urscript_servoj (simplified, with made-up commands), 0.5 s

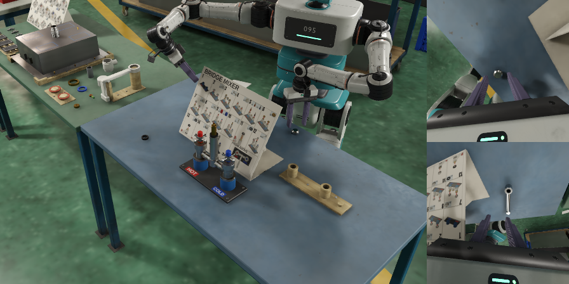R joints 86 82 -86 87 -62 111 -123, 315 -435 185, -38 41 -83, -73 -68 -1, 43. L joints 80 18 -100 124 -105 85 -33, 275 26 54, 0 0 -100, 63 -78 0, 55. Torso joints 375. Base. Camera 1857 405 1168, -72 -35 -61, -43 90 0
right: servoj([1.5091, 1.4322, -1.5003, 1.5118, -1.0894, 1.9332, -2.1535])
right: rq_move(170)
left: servoj([1.4012, 0.3091, -1.7422, 2.1611, -1.8330, 1.4784, -0.5821])
left: rq_move(145)
set_torso([0.375])
set_base([0.000, 0.000, 0.0000])

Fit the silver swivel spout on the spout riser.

right: servoj([1.2891, 1.4565, -1.6076, 1.6079, -1.1941, 1.7255, -2.4093])
left: servoj([1.4014, 0.3084, -1.7426, 2.1615, -1.8339, 1.4789, -0.5811])
set_base([0.000, 0.000, -0.0001])
